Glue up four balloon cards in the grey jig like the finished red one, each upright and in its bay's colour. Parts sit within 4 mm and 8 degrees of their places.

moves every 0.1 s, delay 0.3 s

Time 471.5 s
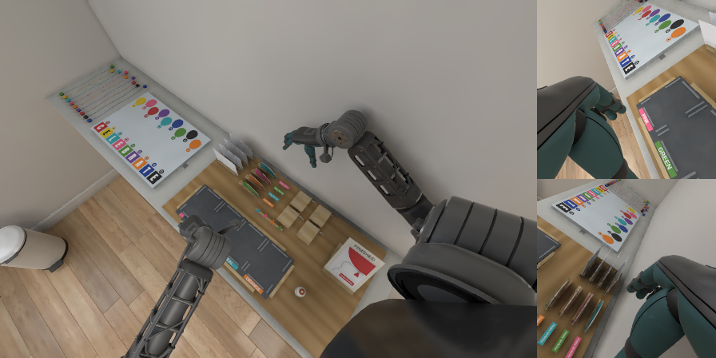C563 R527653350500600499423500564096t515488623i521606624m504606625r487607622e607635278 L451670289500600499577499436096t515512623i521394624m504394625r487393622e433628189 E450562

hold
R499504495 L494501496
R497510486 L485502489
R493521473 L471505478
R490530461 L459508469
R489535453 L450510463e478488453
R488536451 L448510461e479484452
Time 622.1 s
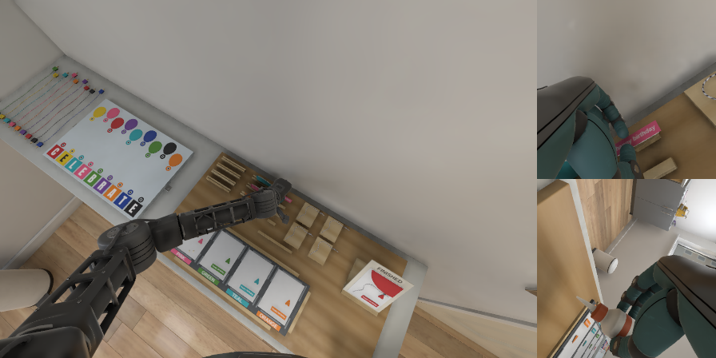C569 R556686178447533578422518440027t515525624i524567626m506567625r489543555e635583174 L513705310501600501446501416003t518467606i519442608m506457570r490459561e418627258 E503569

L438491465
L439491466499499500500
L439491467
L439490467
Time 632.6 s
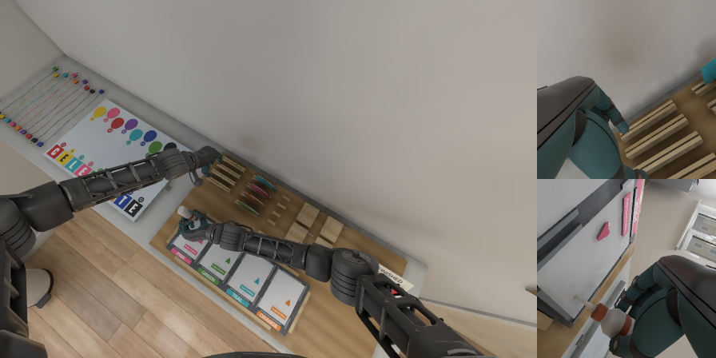C569 R428696289447534578423519439027t515525625i524567626m506567625r489543555e550635242 L450688335500600499446499416030t515486624i515427625m506457574r490459566e381592262 E503569

R525505485 Lt501499499i501507499m500500499r500500499
R513507492 Lt500496500i500502500m500500501r500501500
R502504499 Lt500496500
Lt500496500r500500501
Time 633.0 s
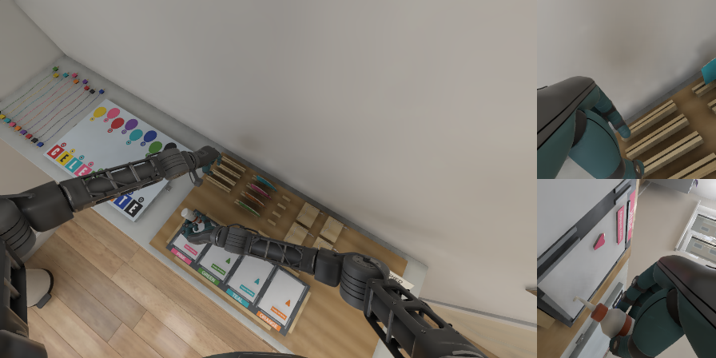C569 R435694285447535578423519439027t515525625i524567626m506567625r489543555e556637239 L450688335500600499446499416019t515478624i515432625m506457574r490459566e381592262 E503569

R499497501 Li500503500m500499500r500499500
R495493500 Lt500497499i500504499m500500497r500499498
R492493492 Lt500499500i500499500m499500500r499500500
R491497480 Lm500500501r500501501
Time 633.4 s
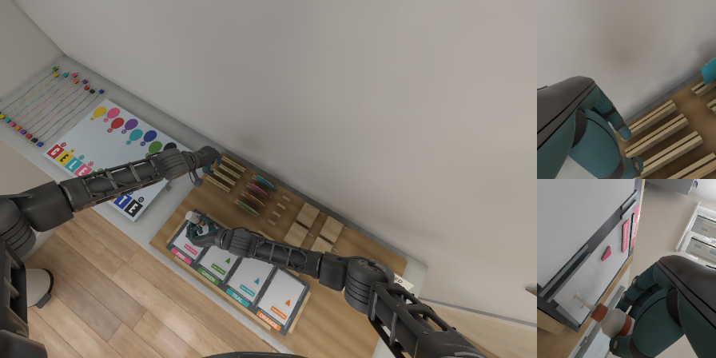C569 R436696284447534578423519439027t515525625i524567626m506567625r489543555e559638237 L450688335500600499446499416014t515474624i515434625m507457574r490460566e381592262 E503569

R491499473
R491500475
R494500485
R498500494
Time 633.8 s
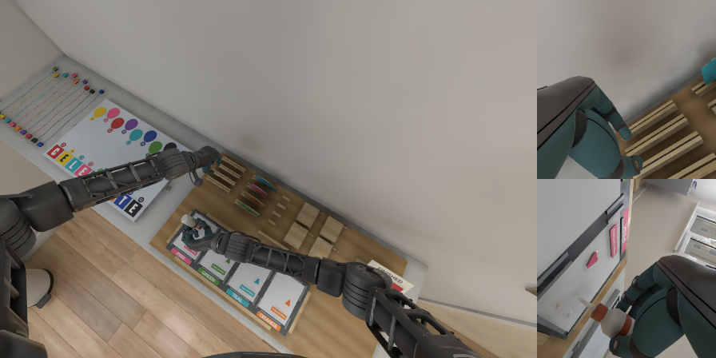C569 R433694280447534578423519439027t515525625i524567626m506567625r489543555e558640234 L450688335500600499446499416012t515473624i515434625m506456574r490460566e381592262 E503569

hold
hold
R502504499500500499500
R505507498501500498500
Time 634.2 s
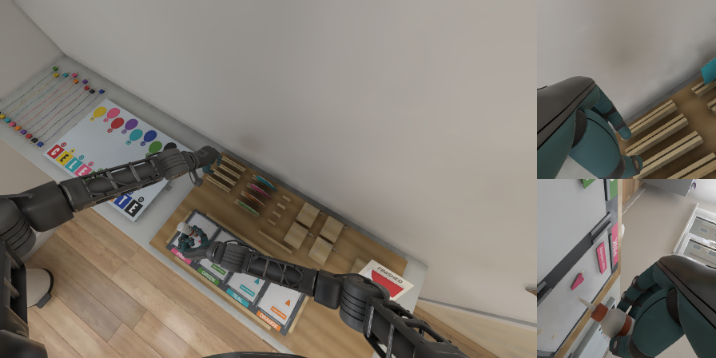C569 R431694274447534578423519439027t515525625i524567626m506567625r489543555e556642227 L450688335500600499446499416013t515473624i515434625m507456574r490460566e381592262 E503569

R505506498
R502502499500499499500
R497496502t499508498i500496499
R498492503500500500500
